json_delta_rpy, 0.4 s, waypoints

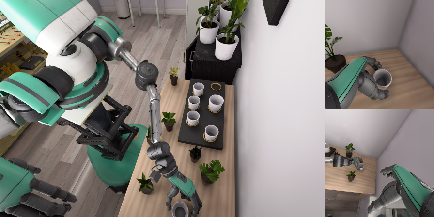R 372 -380 363, 2 14 -99, 99 -15 0, 96, tips 15 -12 123, 21 106 124, 4 106 125, -13 107 122, -28 104 102. L 630 -279 45, 11 -64 -76, -99 -17 0, 69, tips 15 -5 124, 24 -89 125, 6 -89 126, -10 -40 66, -22 -39 59. Camera 645 -356 723, -30 54 -79, 91 40 -7

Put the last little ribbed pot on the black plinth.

{"right": {"position": {"x": 0.0, "y": 0.2, "z": 0.0}}, "left": {"position": {"x": 0.4, "y": -0.4, "z": -1.9}, "grip": 0.36, "thumb": {"thumb_x": 0.1, "thumb_y": -15.7, "thumb_z": 0.1}, "index": {"index_x": -0.7, "index_y": 15.7, "index_z": 0.1}, "middle": {"middle_x": 0.0, "middle_y": 17.1, "middle_z": 0.1}, "ring": {"ring_x": 0.0, "ring_y": 0.0, "ring_z": 0.1}, "little": {"little_x": 0.2, "little_y": 0.0, "little_z": -0.5}}}
